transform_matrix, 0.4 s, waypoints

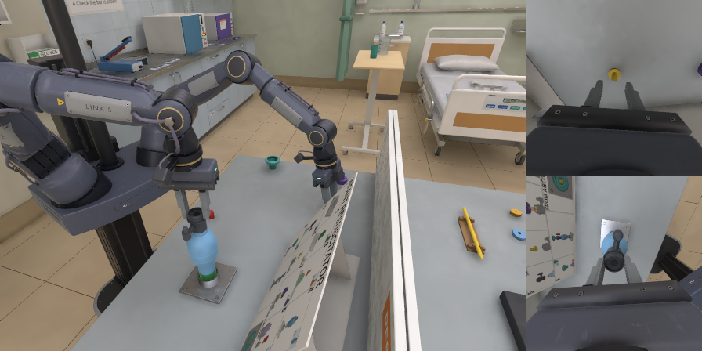R 541 -87 226, 1 0 -100, -86 -52 0, 35. L 666 334 52, 21 1 -98, -5 100 0, 41. Base. Camera 967 -387 625, -53 66 -53, 80 60 -3
right matrix: 0.516 -0.857 0.006 0.541 -0.857 -0.516 -0.001 -0.087 0.004 -0.004 -1.000 0.226; gripper: 0.035
left matrix: -0.976 -0.054 0.211 0.666 -0.053 0.999 0.012 0.334 -0.212 0.000 -0.977 0.052; gripper: 0.041
base: 0.000 0.000 0.000

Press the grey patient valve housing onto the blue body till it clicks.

right matrix: 0.515 -0.857 -0.002 0.541 -0.857 -0.515 -0.007 -0.087 0.005 0.005 -1.000 0.226; gripper: 0.053
left matrix: -0.976 -0.054 0.211 0.664 -0.053 0.999 0.011 0.334 -0.212 0.000 -0.977 0.030; gripper: 0.034
